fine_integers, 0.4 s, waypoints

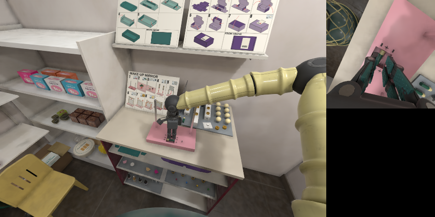R 636 -19 73, 0 0 -100, 100 2 0, 21. Base. Camera 136 4 676, 78 4 -63, 5 -100 0
63587,-1928,7260,21983,22402,-16,2069,0,0,0

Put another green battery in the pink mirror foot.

65235,-2522,8481,17437,26054,-204,2069,20,0,1
